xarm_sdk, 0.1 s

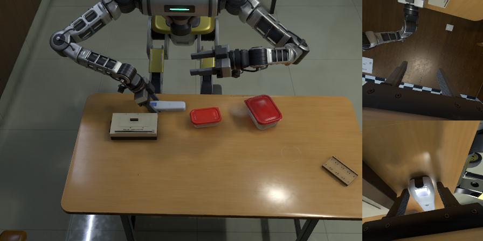R 323 -94 536, -2 46 -89, -100 -5 0, 63. L 418 65 857, -1 -98 -18, 100 -1 0, 68. Base. Camera 1401 80 1755, -63 -4 -77, -5 100 -1
right.set_servo_cartesian([322.9, -94.3, 535.9, -179.9, 27.7, -87.0])
right.set_gripper_position(489)
left.set_servo_cartesian([417.7, 64.9, 857.5, 179.9, 79.8, 89.6])
left.set_gripper_position(526)
base.move(0.0, 0.0, 0.0)

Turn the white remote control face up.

right.set_gripper_position(297)
left.set_gripper_position(522)
